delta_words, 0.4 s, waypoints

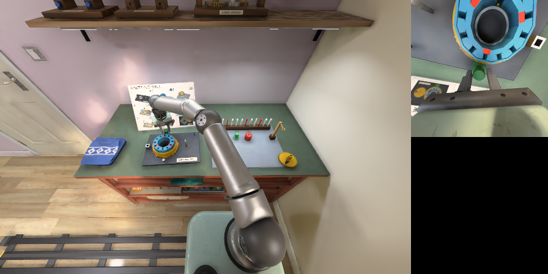R -258 657 603, -1 100 0, -91 -1 -41, 33. Base. Head 0 50. Camera 725, 0 77 64, 100 0 0

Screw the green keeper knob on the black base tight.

R right 0 close 10 B500499500
